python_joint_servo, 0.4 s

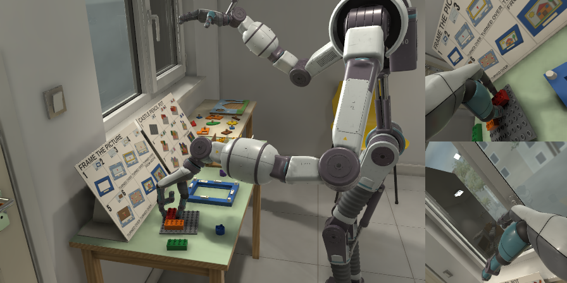R joints 55 20 -11 92 74 -55 43, 822 -79 1348, 7 98 -21, 98 -3 19, 119, tips 21 -14 152, 30 130 154, 6 130 155. L joints 3 38 6 98 4 -66 26, 538 634 778, -11 32 -94, -90 -43 -4, 17, tips 21 -31 153, 23 -82 155, 9 -56 79. Torso joints 558. Camera -133 1556 1510, 44 -81 -38, -89 -46 -3
right.servo_j([0.953, 0.352, -0.195, 1.613, 1.293, -0.961, 0.754])
right.gripper.move(0.119)
right.move_thumb(0.021, -0.014, 0.152)
right.move_index(0.030, 0.130, 0.154)
right.move_middle(0.006, 0.130, 0.155)
left.servo_j([0.052, 0.670, 0.097, 1.703, 0.071, -1.147, 0.457])
left.gripper.move(0.017)
left.move_thumb(0.021, -0.031, 0.153)
left.move_index(0.023, -0.082, 0.155)
left.move_middle(0.009, -0.056, 0.079)
torso.move(0.558)

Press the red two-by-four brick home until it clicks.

right.servo_j([0.956, 0.353, -0.195, 1.614, 1.292, -0.962, 0.756])
left.servo_j([0.052, 0.697, 0.105, 1.763, 0.126, -1.268, 0.456])
left.gripper.move(0.026)
left.move_thumb(0.021, -0.025, 0.153)
left.move_index(0.022, -0.091, 0.154)
left.move_middle(0.009, -0.054, 0.088)
